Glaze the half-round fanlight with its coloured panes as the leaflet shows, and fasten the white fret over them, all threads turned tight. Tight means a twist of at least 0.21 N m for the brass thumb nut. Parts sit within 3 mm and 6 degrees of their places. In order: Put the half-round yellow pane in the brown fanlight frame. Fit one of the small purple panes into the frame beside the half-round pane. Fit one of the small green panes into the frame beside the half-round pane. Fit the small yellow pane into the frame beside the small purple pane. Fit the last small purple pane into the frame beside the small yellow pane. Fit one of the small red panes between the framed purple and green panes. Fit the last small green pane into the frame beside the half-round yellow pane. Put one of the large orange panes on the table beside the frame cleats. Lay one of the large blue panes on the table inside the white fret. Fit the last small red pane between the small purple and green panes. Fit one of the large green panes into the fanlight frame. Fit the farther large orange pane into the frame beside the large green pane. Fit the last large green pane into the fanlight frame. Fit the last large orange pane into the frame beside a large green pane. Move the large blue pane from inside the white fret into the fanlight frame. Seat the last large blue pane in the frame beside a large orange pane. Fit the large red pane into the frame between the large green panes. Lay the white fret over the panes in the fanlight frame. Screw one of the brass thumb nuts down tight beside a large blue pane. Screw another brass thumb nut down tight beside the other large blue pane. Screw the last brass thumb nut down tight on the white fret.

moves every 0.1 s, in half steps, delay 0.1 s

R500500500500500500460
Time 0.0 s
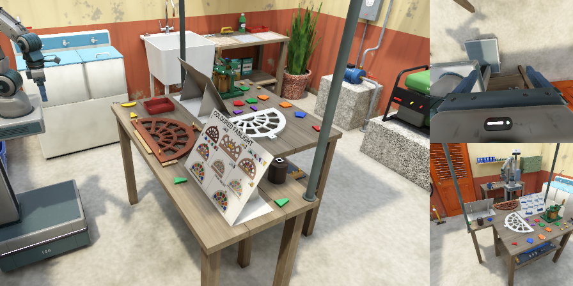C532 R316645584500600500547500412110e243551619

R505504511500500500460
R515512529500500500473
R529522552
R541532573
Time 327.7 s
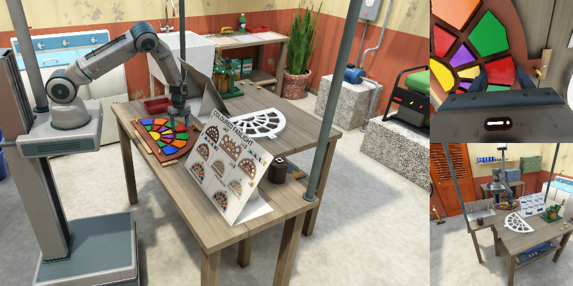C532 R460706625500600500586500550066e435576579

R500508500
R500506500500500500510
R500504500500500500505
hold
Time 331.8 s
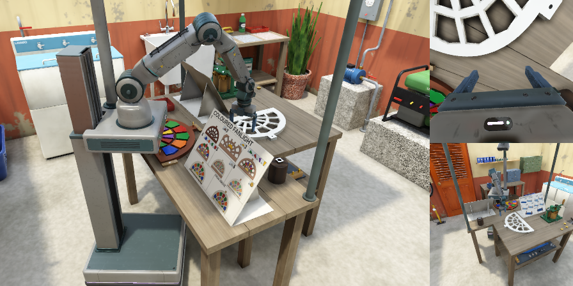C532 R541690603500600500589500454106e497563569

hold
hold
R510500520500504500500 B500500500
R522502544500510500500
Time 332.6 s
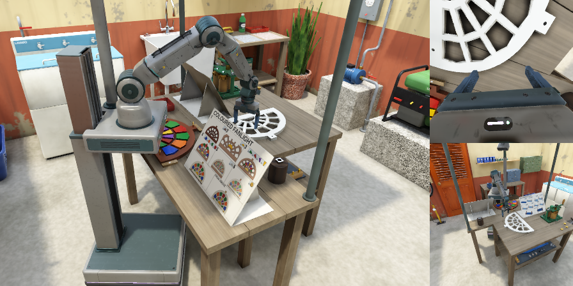C532 R548691618500600500580500440106e500571581

R550506602502542499500
R549508598501540498500
R544516587499534498500
R538524576500526500500
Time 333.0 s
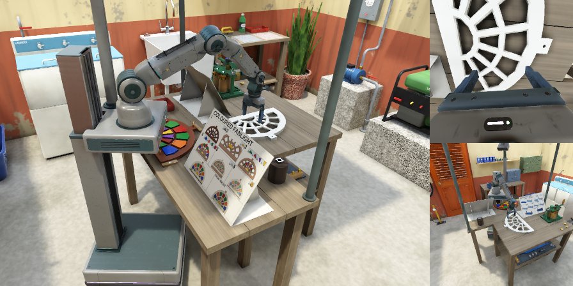C532 R559693638500600500559500419106e503584595

R527534554500518500500
R519538534501510498500
R509526516501504498500
hold
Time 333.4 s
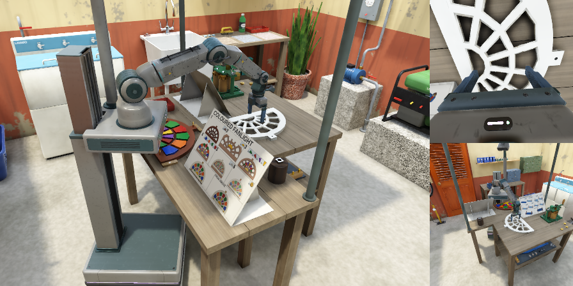C532 R564700648500600500550500413106e504596602

hold
hold
R500516500
R498532501
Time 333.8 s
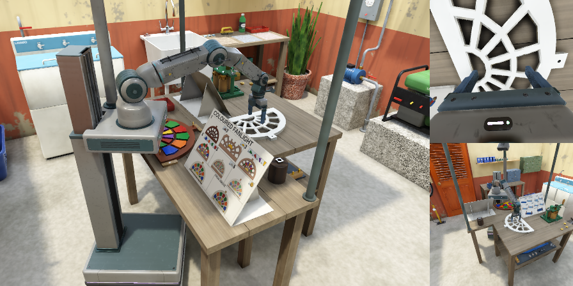C532 R564700648500600500549500413106e504597602

R498542501
R500540500
R500532500
R500524500
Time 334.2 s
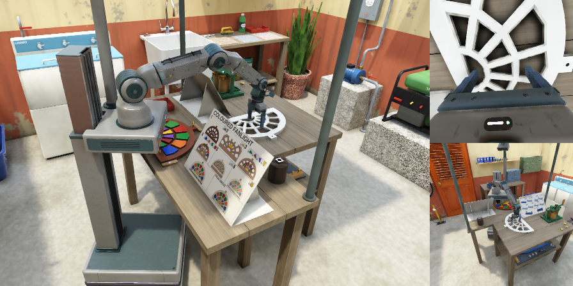C532 R564708648500600500550500413106e505602603

hold
hold
hold
hold
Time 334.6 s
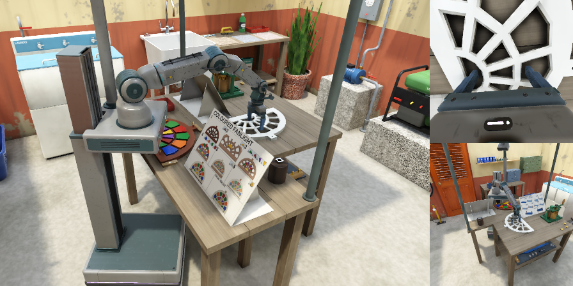C532 R564710649500600500550500413106e505603603

R500500500500500500466
hold
hold
hold
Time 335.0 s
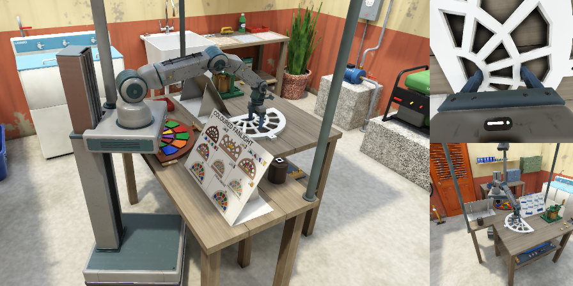C532 R564710649500600500550500413086e505603603

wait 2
R500482500
R500460500
R500432500
R499414498
R500400500
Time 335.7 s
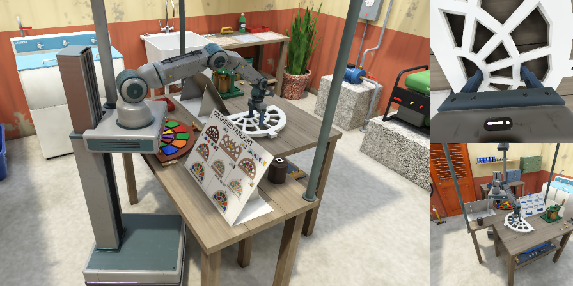C532 R564702649500600500550500413086e504595602

R500394500
R498390501
R498390499
R498392499
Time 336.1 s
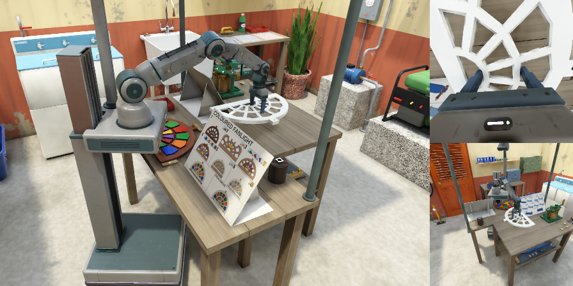C532 R564684649500600500550500413086e501585600

R500392500501498502500
R500398500500494500500
R500404500500490500500
R494418502500480500500
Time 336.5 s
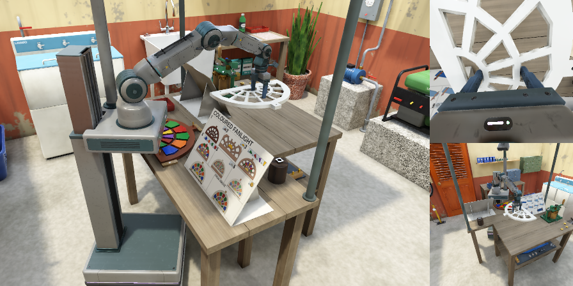C532 R564660649500600500552500415086e496574598

R492430507500470500500e491478486
R483446512500464500500
R476452518502464499500
R470464524502464499500
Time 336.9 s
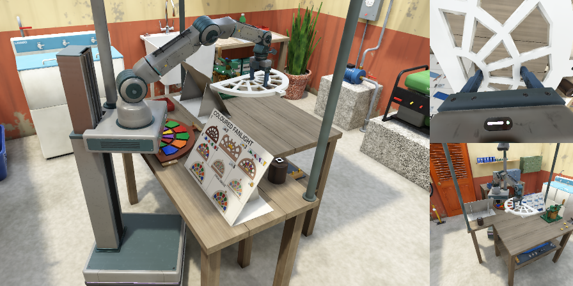C532 R562647650500600500569500428086e494569596

R466474527500462500500
R465482528499462502500
R465484528501464502500
R466486525500464500500
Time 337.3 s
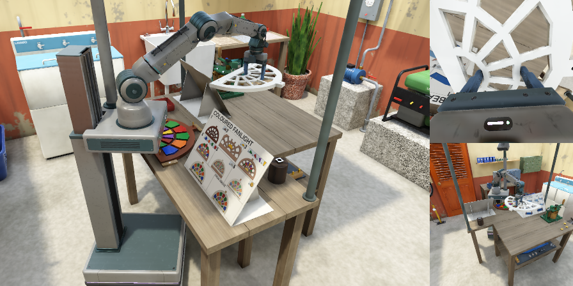C532 R556643655500600500585500447086e492567596

R468486525500462500500
R468486525500460500500
R468488525501462502500
R467488523501462502500
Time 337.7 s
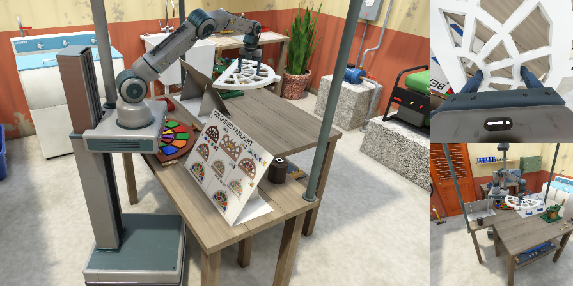C532 R548640661500600500597500476086e489564597

R469486522500462500500
R470486524500460500500
R470486524500460500500
R470488524500460500500
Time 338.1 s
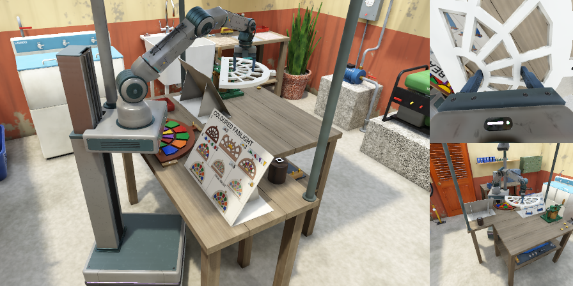C532 R542638666500600500600500504086e488563598

R471488521500462500500
R469488522501462502500
R470486524501462502500
R470488524500460500500
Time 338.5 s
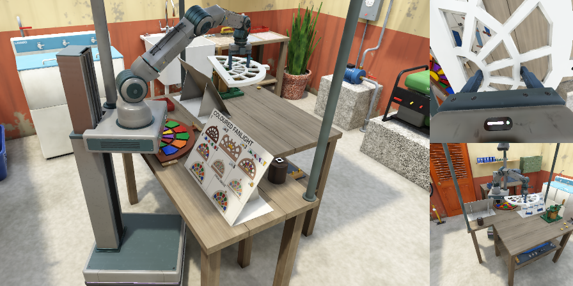C532 R536636671500600500595500533086e487562599

R470488524500460500500
R467488523500460500500
R469486522500462500500
R469486522500462500500
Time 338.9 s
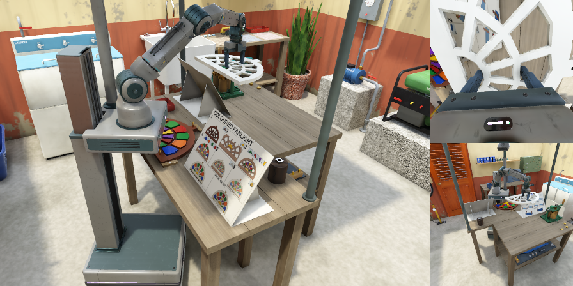C532 R531634675500600500583500556086e486561600

R468486525500462500500
R468488525500462500500
R468488525498460501500
R468486525499460502500
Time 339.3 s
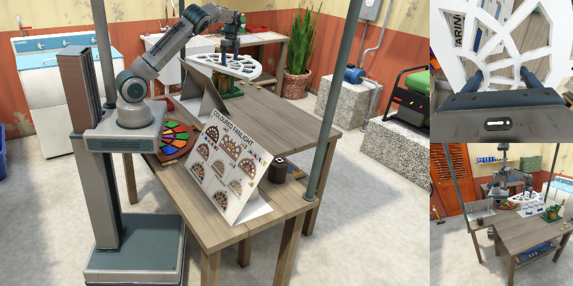C532 R524632681500600500561500579086e484561603

R466486527501462502500
R465486528500464500500
R463484528500462500500
R461484529500462500500
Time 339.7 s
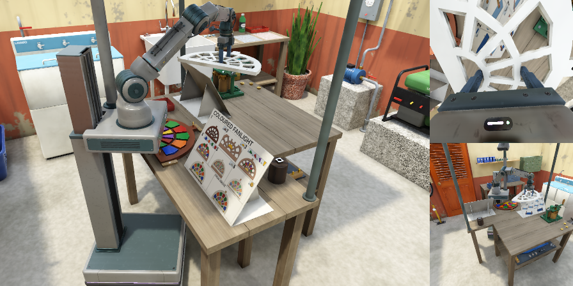C532 R518630686500600500540500592086e483562605

R461484529500464500500
R459484529500466500500
R463484528500470500500
R477488520500482500500
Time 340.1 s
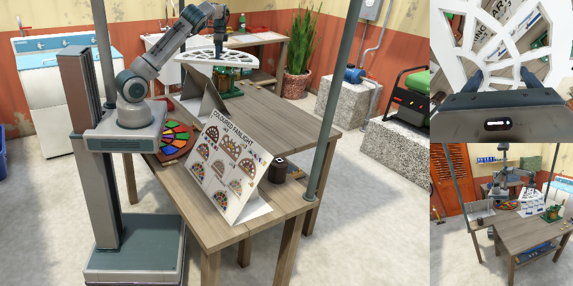C532 R509627693500600500511500599086e480562610

R492494507
R499498498
hold
hold
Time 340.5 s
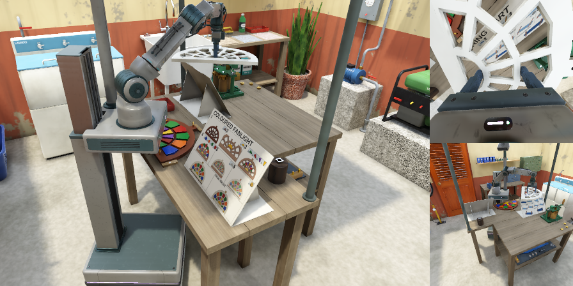C532 R507627694500600500506500600086e480563610

hold
R499496498500498500500
R499496496e505502496
hold
hold
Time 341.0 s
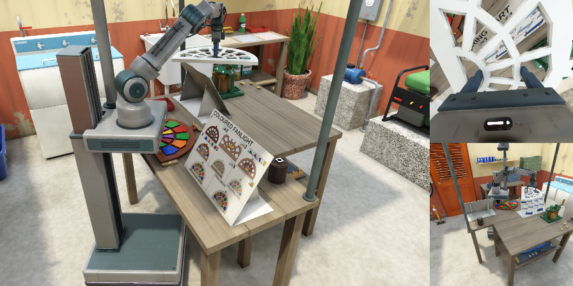C532 R507626694500600500505500600086e480563610

hold
hold
R486492510500492500500
R474488518500484500500
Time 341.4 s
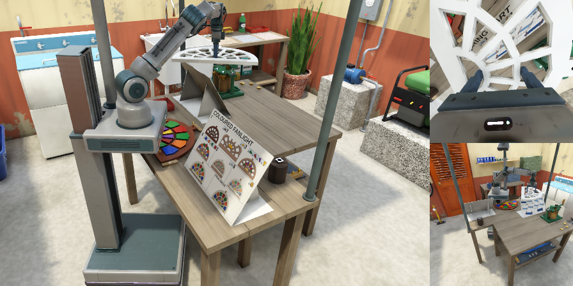C532 R507626694500600500505500600086e480563610

R476490518
hold
R501496498500500500500
hold
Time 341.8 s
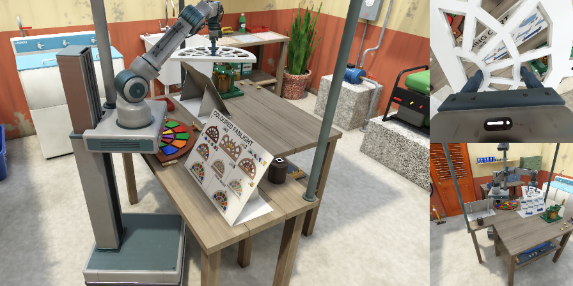C532 R503625697500600500498500600086e479563612

hold
hold
B496500496
B490500490
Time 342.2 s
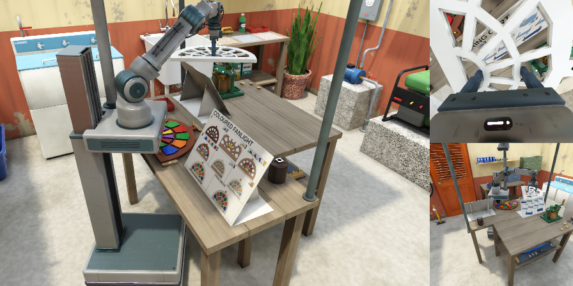C532 R503625697500600500498500600086e479563612

R498496499 B482500481
B474501473
R499496498 B466501465
B459502459
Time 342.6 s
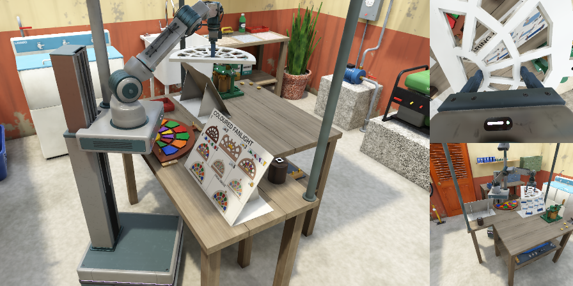C532 R503625690500600500505500600086e472563607

R499496496 B453502454
B447503447
B442503442
B437504437
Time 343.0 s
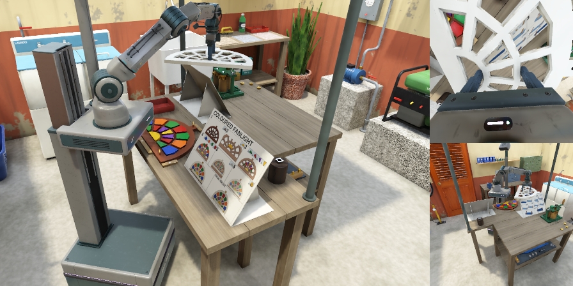C532 R500625675500600500520500598086e458563598

B432504433
B429505429
R499496498 B426505427
B424505425
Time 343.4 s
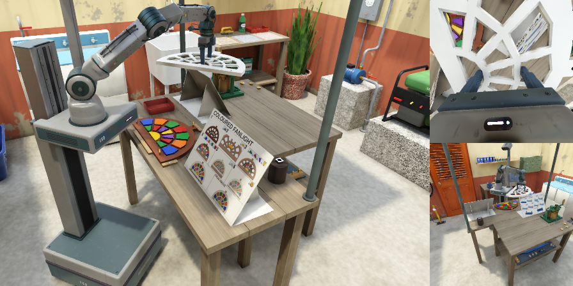C532 R492625657500600500539500592086e435563589

B423505425
B423506423
B424506423
B425506425
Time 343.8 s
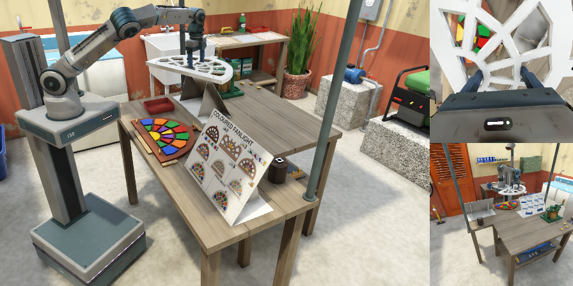C532 R479625638500600500558500582086e409563585

B427505430
R499498502 B430505433
B434504435
B438504438
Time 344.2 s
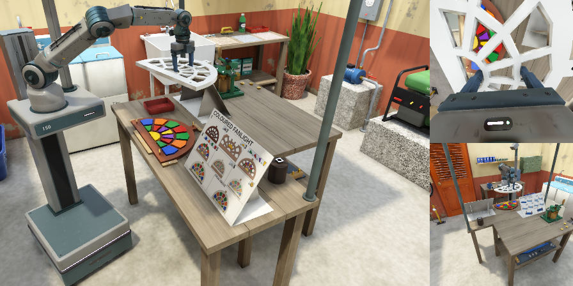C532 R464625626500600500573500569086e385563587

B443504444
B448503449
B455503457
R501498502 B461502464
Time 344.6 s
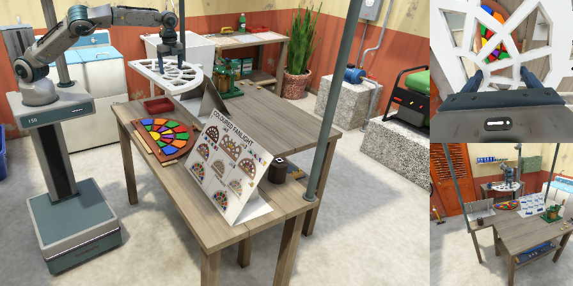C532 R452625617500600500582500557086e367563591

B469502470
B476501478
B484501486
R500496500 B492501493
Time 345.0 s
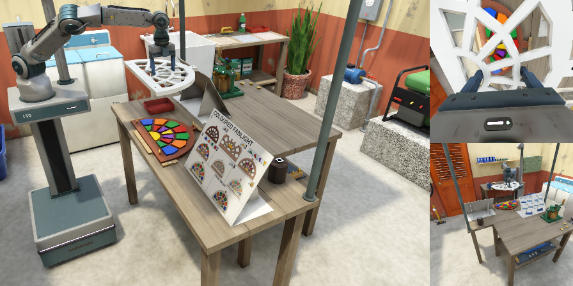C532 R445625615500600500586500551086e360563593

hold
hold
hold
hold
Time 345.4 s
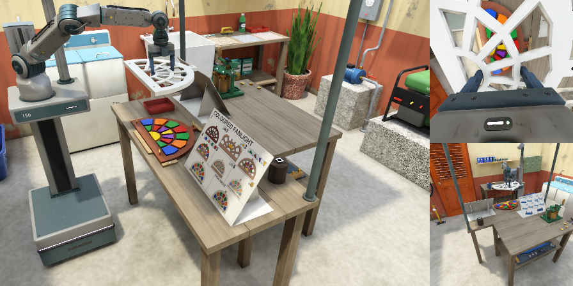C532 R445625615500600500586500551086e359563595

hold
hold
hold
hold
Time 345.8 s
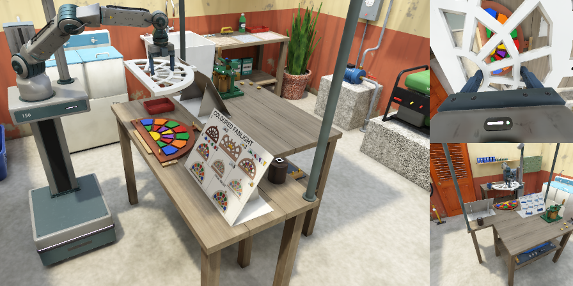C532 R445625615500600500586500550086e359563594

hold
R498514501 B500500500
R498536501
R498558501
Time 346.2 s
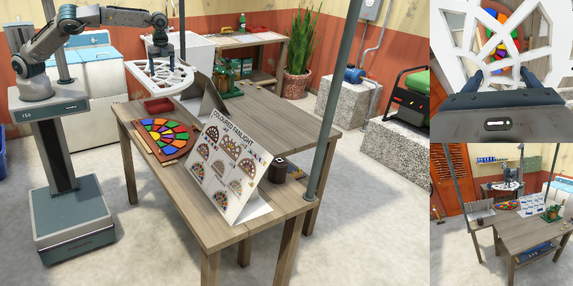C532 R445629615500600500587500550086e359564594

R500572500
R498584501
R498594501
R498598501
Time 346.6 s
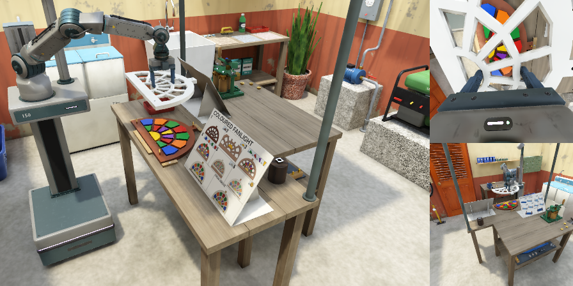C532 R445643615500600500586500550086e361567592

R496600501
R496598501
R496598501
R498594501
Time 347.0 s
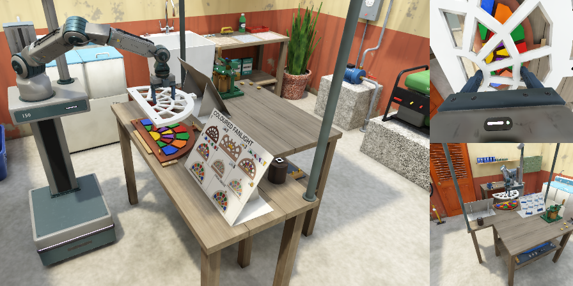C532 R444667615500600500586500550086e366576590

R499590502
R498580501
R498572501498500501500e518542497
R498560501
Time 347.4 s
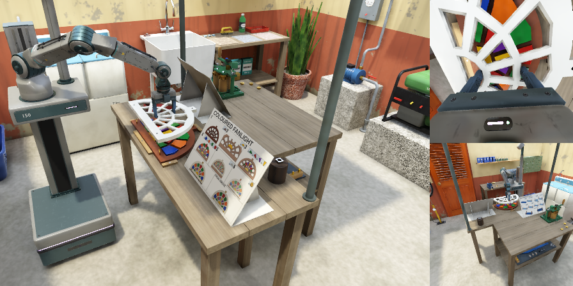C532 R444683615500600500586500550086e369583590

R498550501
R500538500
R498528501
R500514500
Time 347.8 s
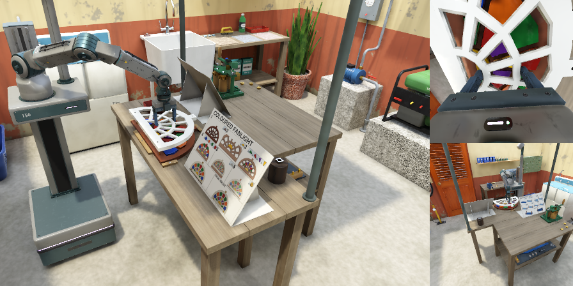C532 R444693616500600500586500550086e372590589

hold
hold
hold
R500498500
R503500503502498499500
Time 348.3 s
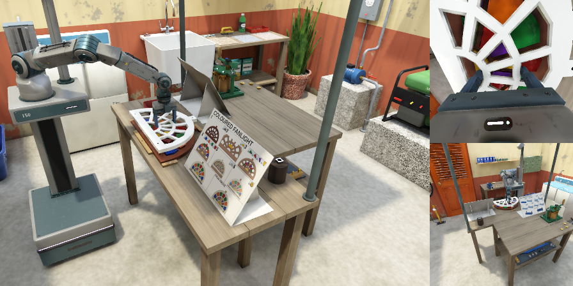C532 R444694616500600500586500550086e372591590

R504504505504498499500
R504506505
R501508502
R500508500
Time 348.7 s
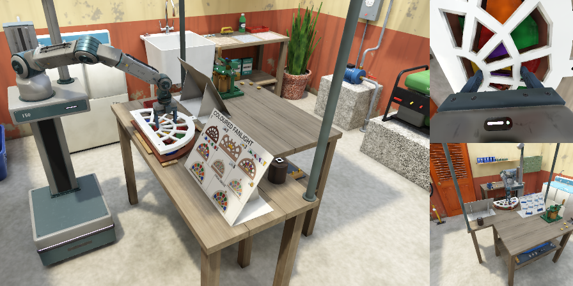C532 R445696617500600502586499551086e373593590

R500508500
R500508500
R498510501
R498508499
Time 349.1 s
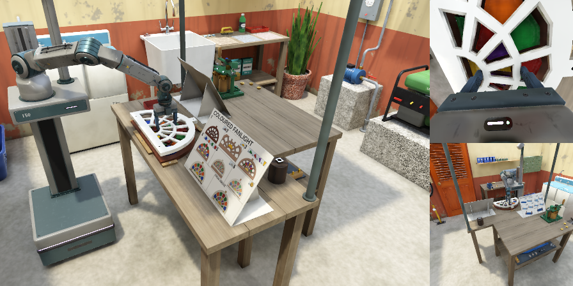C532 R445698617500600502586499551086e373594590

R499508498
R500508500
R500510500
R498508501
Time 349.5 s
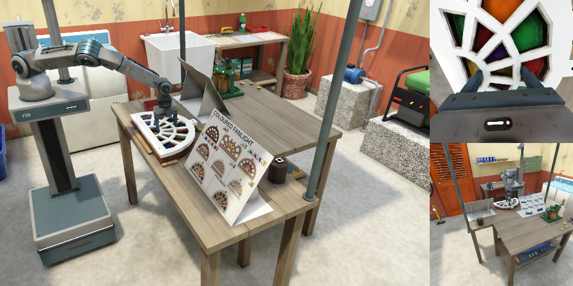C532 R445701616500600502586499551086e374596590

R498508501
R498508501
R500510500
R500508500
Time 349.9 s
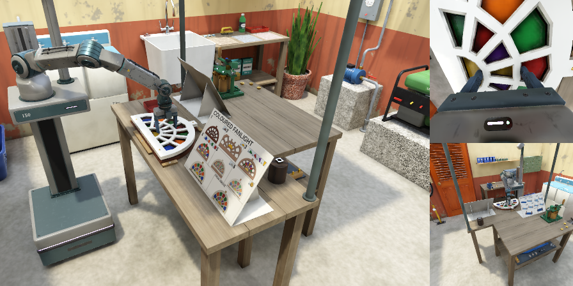C532 R445704616500600502586499551086e374598590

R498508501
R498506501
R498504501500500500514
R500502500
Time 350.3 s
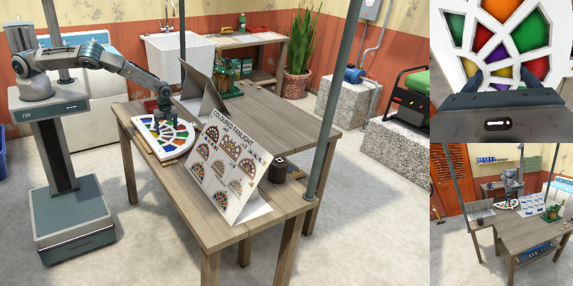C532 R445705617500600502586499551086e375599590

hold
hold
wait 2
R497478497
R491458492500502500500
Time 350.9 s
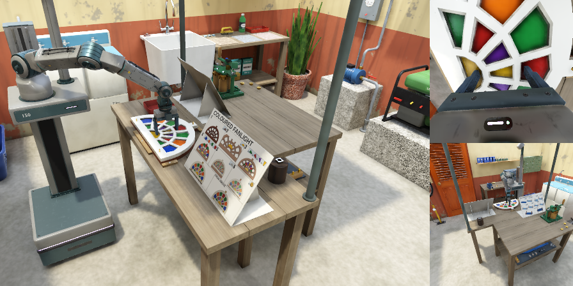C532 R445705617500600502586499551100e374598590

R474442477500508500500
R452444458500514500460
R433456439500522500460
R419472429500528500460
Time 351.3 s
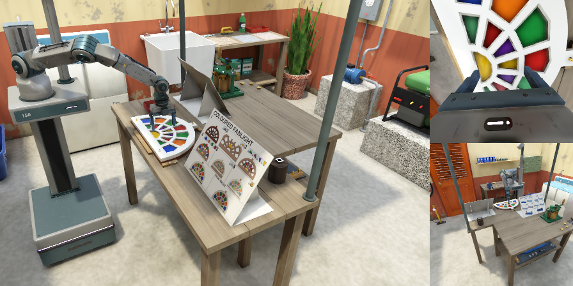C532 R438695611501600501589498545100e367585584

R414486424500532500500
R414492424499534502500
R414496424499536502460
R414498426499536502485
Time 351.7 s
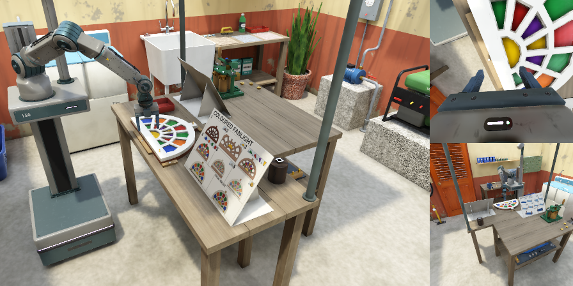C532 R421692595501600501597499523060e356573576

R414498424500536500500
R414498426500536500500
R414498424501534502500
R414496426501532502500
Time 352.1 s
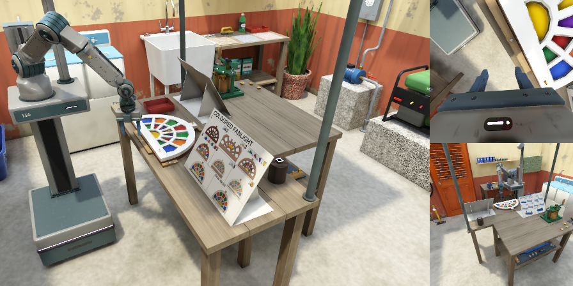C532 R406691582501600500600499501060e348566571

R419496429498528501500
R426498435498524501500
R437498446501518502500
R448498453501512502500
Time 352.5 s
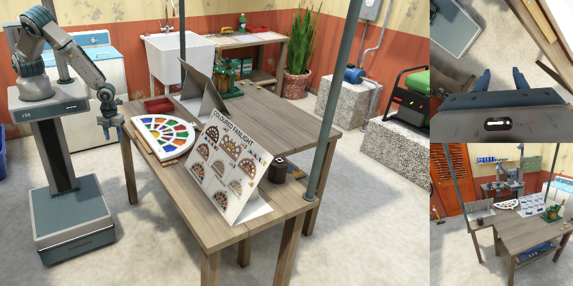C532 R388691567501600500598499479050e336559566

R466500473501506502500
R486500490
hold
hold
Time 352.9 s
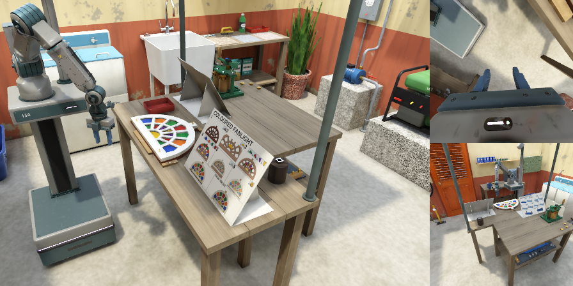C532 R382691562500600500597500475050e333559564

hold
hold
B497500497
B492500491
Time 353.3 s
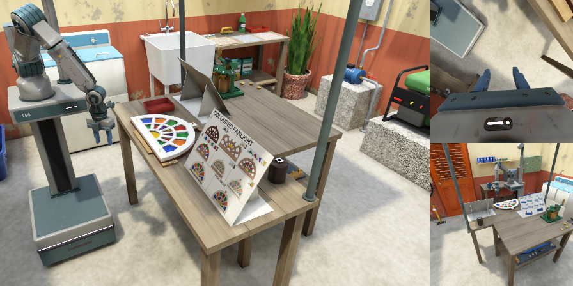C532 R382691562500600500597500475050e333559564

B485500482
B479500475
B472501468
R499498498 B467501462
